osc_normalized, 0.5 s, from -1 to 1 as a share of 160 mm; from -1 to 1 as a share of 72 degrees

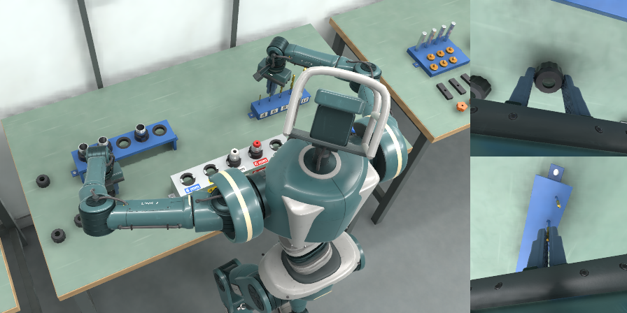R 561 -207 892, 0 -1 -100, 86 50 0, 4. L 434 453 825, 0 0 -100, 0 -100 0, 41. Base. Camera -480 543 2307, 49 -29 -82, -44 -90 6

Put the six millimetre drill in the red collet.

[0.000, 0.000, 0.000, 0.000, 0.000, 0.000, 1.00, -0.102, -0.516, 0.275, 0.002, 0.001, 0.181, 0.42, 0.000, 0.000, 0.000]
